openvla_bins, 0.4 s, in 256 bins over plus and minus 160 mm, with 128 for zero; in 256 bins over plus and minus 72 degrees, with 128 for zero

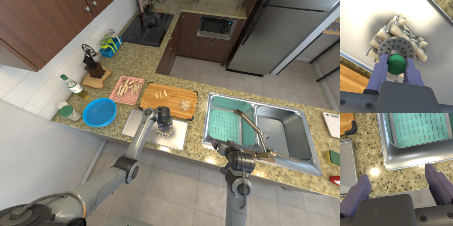R 292 175 644, 13 -4 99, 97 23 -12, 94. L -33 100 841, 0 45 89, -98 20 -10, 30. Base. Head 15 63. Camera 1814, 0 -45 -89

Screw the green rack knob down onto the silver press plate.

128 128 128 128 128 128 255 128 128 128 127 89 52 122 128 128 128 128 128
